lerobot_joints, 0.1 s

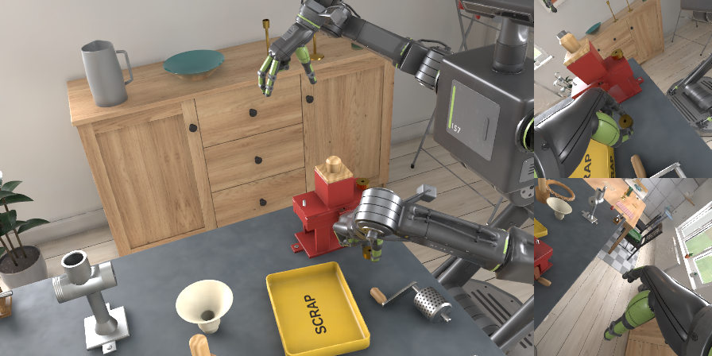R joints 118 48 -76 104 85 -99 55, 466 -203 262, 0 0 -100, 100 -1 0, 96, tips 15 -12 123, 24 105 124, 6 106 125, -10 40 66, -21 39 60. L joints 79 46 -64 84 115 -90 -47, 469 186 60, -17 0 -99, 0 100 0, 11, tips 16 -28 124, 15 -64 125, 6 -45 63, -10 -43 56, -22 -42 51. Torso joints 325. Base. Camera 870 861 779, -24 -79 -56, -93 35 -8
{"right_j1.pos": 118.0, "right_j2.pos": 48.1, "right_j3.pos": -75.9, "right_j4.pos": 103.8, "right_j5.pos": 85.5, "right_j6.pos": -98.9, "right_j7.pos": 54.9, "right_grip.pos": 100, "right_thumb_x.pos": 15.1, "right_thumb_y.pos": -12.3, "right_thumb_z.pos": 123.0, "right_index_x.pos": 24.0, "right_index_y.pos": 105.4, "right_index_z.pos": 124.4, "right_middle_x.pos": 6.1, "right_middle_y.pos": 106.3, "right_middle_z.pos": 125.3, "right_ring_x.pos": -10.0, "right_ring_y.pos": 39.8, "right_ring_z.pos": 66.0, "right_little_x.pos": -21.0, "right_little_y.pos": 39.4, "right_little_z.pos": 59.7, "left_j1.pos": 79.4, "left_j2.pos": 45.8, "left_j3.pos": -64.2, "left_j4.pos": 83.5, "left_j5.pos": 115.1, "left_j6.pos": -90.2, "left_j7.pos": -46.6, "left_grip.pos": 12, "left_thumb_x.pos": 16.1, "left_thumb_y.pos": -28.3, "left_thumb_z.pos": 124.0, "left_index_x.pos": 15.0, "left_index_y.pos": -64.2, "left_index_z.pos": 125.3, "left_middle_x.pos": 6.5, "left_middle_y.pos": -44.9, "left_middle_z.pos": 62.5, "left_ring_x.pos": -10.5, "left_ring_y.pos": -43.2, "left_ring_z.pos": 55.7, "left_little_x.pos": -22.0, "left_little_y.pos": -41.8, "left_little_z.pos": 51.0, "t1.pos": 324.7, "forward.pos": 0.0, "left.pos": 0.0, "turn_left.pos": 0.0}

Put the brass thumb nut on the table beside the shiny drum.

{"right_j1.pos": 118.0, "right_j2.pos": 48.0, "right_j3.pos": -75.9, "right_j4.pos": 103.8, "right_j5.pos": 85.4, "right_j6.pos": -98.9, "right_j7.pos": 54.9, "right_grip.pos": 100, "right_thumb_x.pos": 14.9, "right_thumb_y.pos": -12.0, "right_thumb_z.pos": 123.1, "right_index_x.pos": 24.0, "right_index_y.pos": 105.4, "right_index_z.pos": 124.3, "right_middle_x.pos": 6.0, "right_middle_y.pos": 106.3, "right_middle_z.pos": 125.3, "right_ring_x.pos": -10.1, "right_ring_y.pos": 39.7, "right_ring_z.pos": 65.8, "right_little_x.pos": -20.6, "right_little_y.pos": 39.5, "right_little_z.pos": 59.8, "left_j1.pos": 75.6, "left_j2.pos": 46.9, "left_j3.pos": -64.4, "left_j4.pos": 85.2, "left_j5.pos": 113.7, "left_j6.pos": -87.6, "left_j7.pos": -48.3, "left_grip.pos": 0, "left_thumb_x.pos": 17.3, "left_thumb_y.pos": -42.0, "left_thumb_z.pos": 120.2, "left_index_x.pos": 17.0, "left_index_y.pos": -51.1, "left_index_z.pos": 121.3, "left_middle_x.pos": 6.5, "left_middle_y.pos": -44.8, "left_middle_z.pos": 63.0, "left_ring_x.pos": -10.2, "left_ring_y.pos": -42.6, "left_ring_z.pos": 55.6, "left_little_x.pos": -21.4, "left_little_y.pos": -41.4, "left_little_z.pos": 51.4, "t1.pos": 324.7, "forward.pos": 0.1, "left.pos": 0.2, "turn_left.pos": 0.0}
